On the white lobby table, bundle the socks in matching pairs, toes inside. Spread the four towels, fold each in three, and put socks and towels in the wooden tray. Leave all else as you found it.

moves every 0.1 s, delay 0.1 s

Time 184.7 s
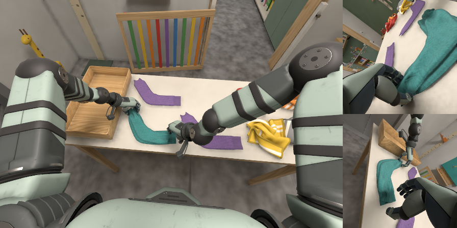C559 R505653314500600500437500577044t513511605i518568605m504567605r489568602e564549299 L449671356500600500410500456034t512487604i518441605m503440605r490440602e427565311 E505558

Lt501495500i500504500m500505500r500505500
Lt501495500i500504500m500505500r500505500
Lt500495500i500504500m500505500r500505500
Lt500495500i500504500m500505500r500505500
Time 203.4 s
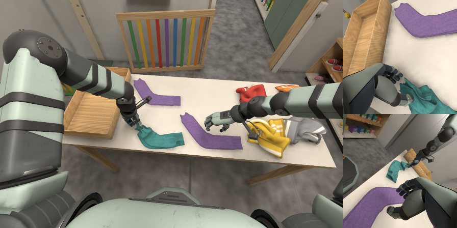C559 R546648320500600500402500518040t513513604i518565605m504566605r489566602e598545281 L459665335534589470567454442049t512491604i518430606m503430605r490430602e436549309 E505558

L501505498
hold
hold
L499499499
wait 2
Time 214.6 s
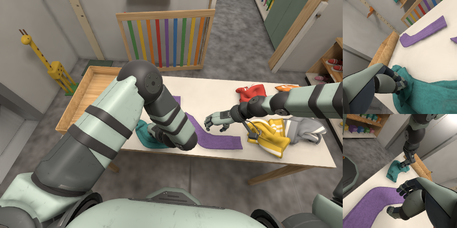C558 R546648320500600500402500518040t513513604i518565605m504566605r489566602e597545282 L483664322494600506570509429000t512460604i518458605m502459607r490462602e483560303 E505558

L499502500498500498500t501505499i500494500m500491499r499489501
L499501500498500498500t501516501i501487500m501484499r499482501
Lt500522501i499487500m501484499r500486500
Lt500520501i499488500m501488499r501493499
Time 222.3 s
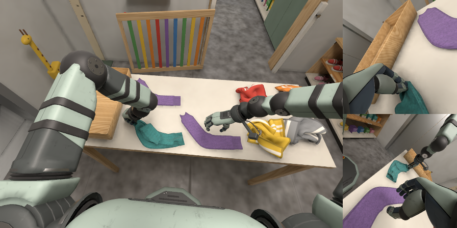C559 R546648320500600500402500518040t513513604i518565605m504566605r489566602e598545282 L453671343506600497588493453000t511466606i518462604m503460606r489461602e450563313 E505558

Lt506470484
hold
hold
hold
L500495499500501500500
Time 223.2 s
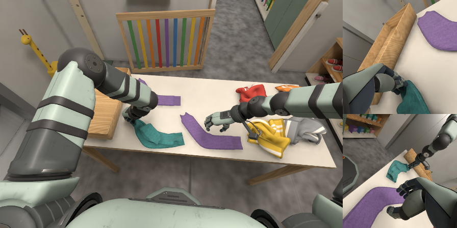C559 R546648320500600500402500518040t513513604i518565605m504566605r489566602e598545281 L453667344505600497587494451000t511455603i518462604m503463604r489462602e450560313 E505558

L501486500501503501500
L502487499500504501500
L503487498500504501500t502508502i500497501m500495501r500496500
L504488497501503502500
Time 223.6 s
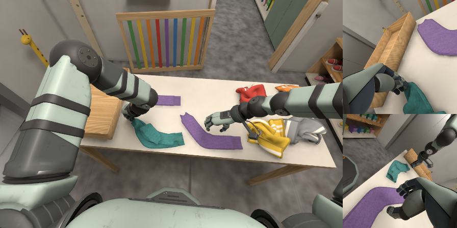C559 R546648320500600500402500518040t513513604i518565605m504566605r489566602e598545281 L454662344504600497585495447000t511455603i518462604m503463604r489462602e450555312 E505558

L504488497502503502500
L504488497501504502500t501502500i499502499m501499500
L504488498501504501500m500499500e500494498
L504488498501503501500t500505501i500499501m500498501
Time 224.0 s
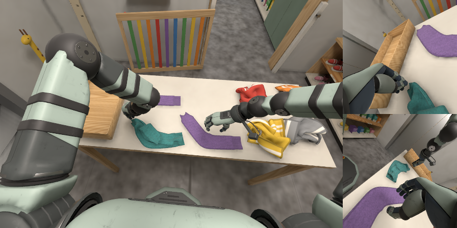C559 R546648320500600500402500518040t513513604i518565605m504566605r489566602e598545281 L456657343501600499582498442000t512456602i518460605m503461604r489458602e452551311 E505558

L504488498501503501500t499505501i501499501
L507490495501504501500t499505500
L509492493500504500500i501499500
L509492492500504500500t498506500i501498500m499498501
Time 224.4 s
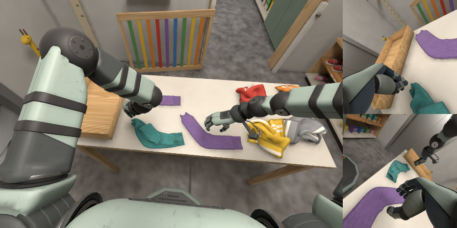C559 R546648320500600500402500518040t513513604i518565605m504566605r489566602e598545281 L459652342500600500578500438000t512457601i519460605m503461604r489458602e453547309 E505558

L508493492500504500500t498504500i501498501
L509493492500504500500t498503500i502497501
L509493493500504500500t498503500
L505496495t497503500
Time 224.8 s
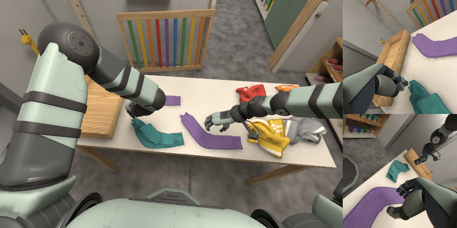C559 R546648320500600500402500518040t513513604i518565605m504566605r489566602e598545281 L462649339500600500575500434000t512458600i520461605m503461604r489458602e454545308 E505558

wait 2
L499500499i501497501
hold
L498501499500504500500t497506501i502495502m499495502r500497501
L496503500500511500500t496518503i503487503m499485504r500489501
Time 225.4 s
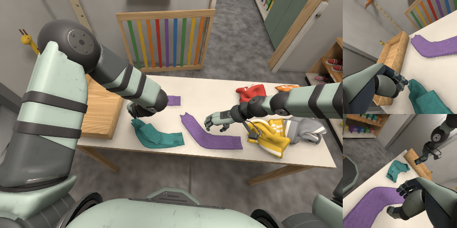C559 R546648320500600500402500518040t513513604i518565605m504566605r489566602e598545281 L464649338500600500573500432000t512458599i521459605m503461604r489458602e455544308 E505558

L494505500500517500500t496531503i502476503m498473504r500480501
L494506501500519500500t498531502i501476502m500474501r500478500
L494506501500519500500i499481501m501483499r500485499
L494506501500518500500t502510501i498493499m502492498r500491499
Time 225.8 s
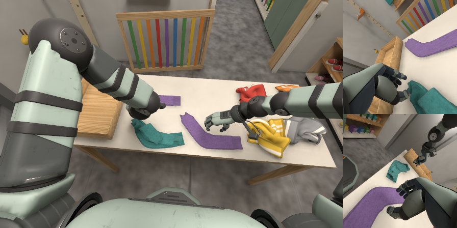C559 R546648320500600500402500518040t513513604i518565605m504566605r489566602e598545281 L462651339499600500557500418031t508483603i523440609m501438608r489441603e451543308 E505558

L494506501501518500500t502503501i498496498r500494499
L494507500500518499500i497497498
L494507500500519499500t501499500i498497498m500499499
L494506501500519500500i498499499
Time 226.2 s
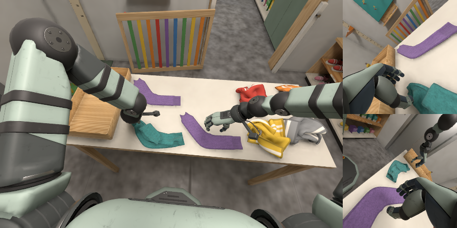C559 R546648320500600500402500518040t513513604i518565605m504566605r489566602e598545281 L460654340500600500530500405050t511492603i520430607m503430606r489430602e440544308 E505558

L494506501500519500500t501500500
L494506500500519500500t501500501
L494506500500519500500i499500499
L494506501500518500500t501499501
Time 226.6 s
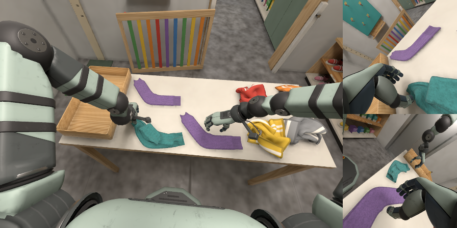C559 R546648320500600500402500518040t513513604i518565605m504566605r489566602e598545281 L458656340500600500506500400050t511492604i519430606m503430605r489430602e431544307 E505558

L494506501500518500500e472507494
L495506501500519500500
L495506501500519500500
L495506501500519500500
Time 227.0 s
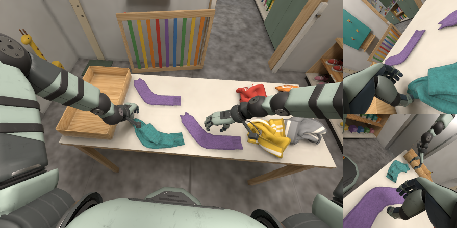C559 R546647320500600500402500518040t513513604i518565605m504566605r489566602e598545281 L455659341499600500480500402049t512491604i518430605m503430605r489430602e420547304 E505558

L496508500500515500500
L498512499
L499515499
L500516500
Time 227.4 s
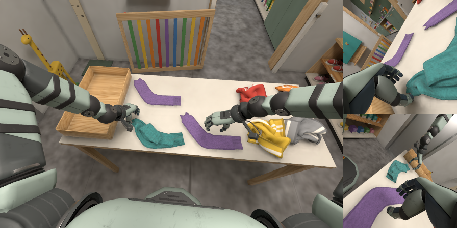C559 R546647320500600500402500518040t513513604i518565605m504566605r489566602e598545281 L454663342499600500460499408049t512491605i518430605m503430605r489430602e416551304 E505558

L501513499
L500508499
L500505499
L500504499
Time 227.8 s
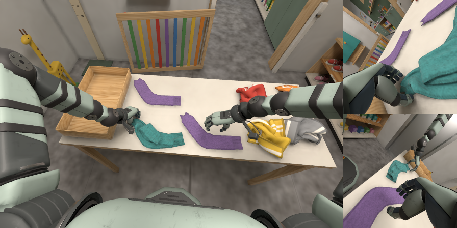C559 R546647320500600500402500518040t513513604i518565605m504566605r489566602e598545281 L454669342499600500460499408049t512491605i518430605m503430605r489430602e417556306 E505558

L500503499
L500503499
L500503499
hold
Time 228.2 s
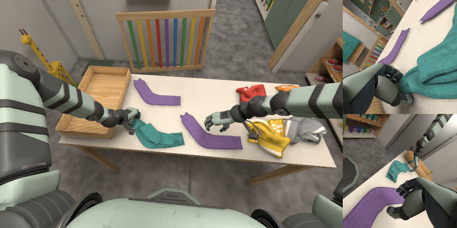C559 R546647320500600500402500518040t513513604i518565605m504566605r489566602e598545281 L454671342499600500460499408049t512491605i518430605m503430605r489430602e417557306 E505558

Lm501500500
hold
Lt501500500
Lt501497500i500504500m500503500r500504500
Lt500495500i500505500m500505500r500505500
Lr500505500
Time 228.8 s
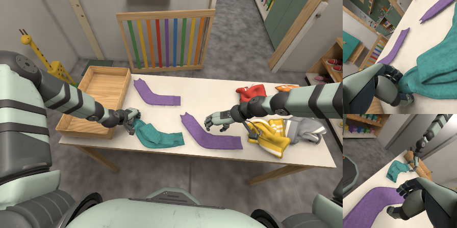C559 R546647320500600500402500518040t513513604i518565605m504566605r489566602e598545282 L454671342499600500460500408045t512490605i518432605m504432605r489432602e417558307 E505558

Lt500495500i500505500m500505500r500505500
Li500505500m500505500r500505500
Lt500496500i500505500m500505500r500505500
Lt500496500i500505500m500505500r500505500
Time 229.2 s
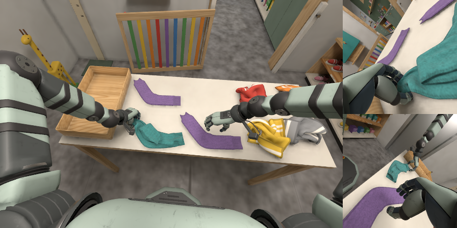C558 R546647320500600500402500518040t513513604i518565605m504566605r489566602e598545282 L454671342499600500460499408037t512487605i518437605m504438605r489438602e417558307 E505558

Lt500495500i500505500m500505500r500505500
Lt500495500i500505500m500505500r500505500
Lt500494500i500505500m500505500r500505500
Lt500494500i500505500m500505500r500505500
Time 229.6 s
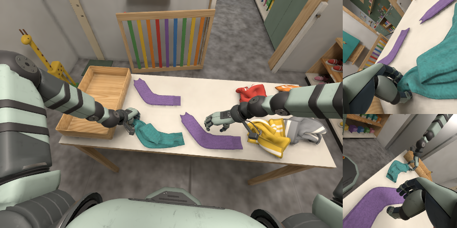C558 R546647320500600500402500518040t513513604i518565605m504566605r489566602e598545282 L454671342499600500460499408029t512484605i518442605m504444605r489444602e417557307 E505558

Lt500494500i500505500m500505500r500505500
Lt500493500i500505500m500505500r500505500
Lt500492499i500505500m500505500r500505500
Lt500492499i500506500m500505500r500505500
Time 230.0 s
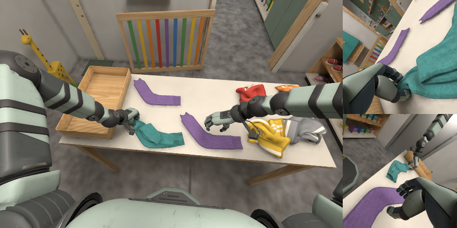C558 R546647320500600500402500518040t513513604i518565605m504566605r489566602e598545282 L454671342499600499460499408018t512479605i518448606m504450605r489450602e417557307 E505558

Lt501492499i500506500m500505500r500505500
Lt501494500i500506500m500505500r500505500
Lt500495500i500507500m500505500r500505500
Lt500495500i500507499m500505500r500505500
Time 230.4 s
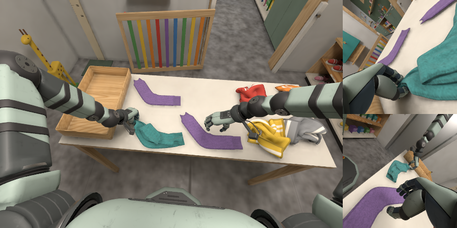C559 R546648320500600500402500518040t513513604i518565605m504566605r489566602e598545281 L454671342500600500460500408006t513472605i518453606m504455606r489456602e417557306 E505558

L499501498t500494500i500508498m500506500r500505500
Lt500493500r500504500
Lt501486496i498509497m500505498
Lt503473489i497516493m501509495
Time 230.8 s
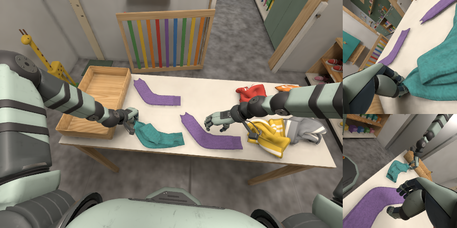C558 R546647320500600500402500518040t513513604i518565605m504566605r489566602e598545282 L454671342500600500460500408002t512472606i519457606m504458607r489461603e417557307 E505558

Lt504464482i496521489m501512493
hold
Lt504466483
hold
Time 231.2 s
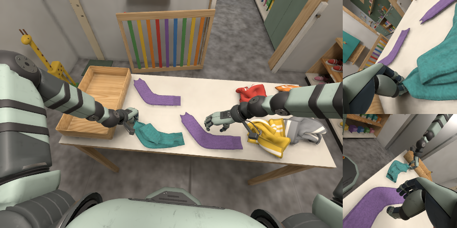C558 R546647320500600500402500518040t513513604i518565605m504566605r489566602e598545282 L454671342500600500460500408000t512470606i519457606m504459606r489461603e417557307 E505558

hold
L498497499501501501500
L497492500502501503500
L498488502503501504500
L500487502503501504500
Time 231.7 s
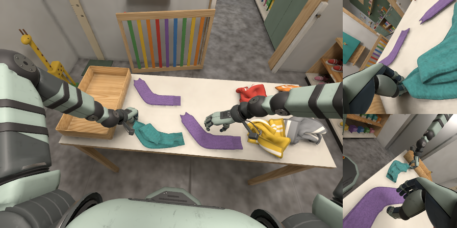C559 R546647320500600500402500518040t513513604i518565605m504566605r489566602e598545281 L453669342497600502459500409000t513470605i519457606m503459606r489461603e418555306 E505558

L500488501502501504500
L499488501503500504500
L501488500503500505500
L503488499503501505500
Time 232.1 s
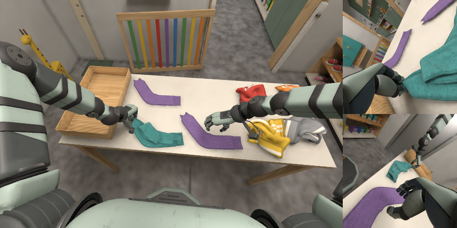C559 R546647320500600500402500518040t513513604i518565605m504566605r489566602e598545281 L453664343492600505458501409000t513470605i519457606m503459606r489461603e419551306 E505558

L504488498503501505500
L504488498503500505500
L505488498502500506500
L504487498503501506500
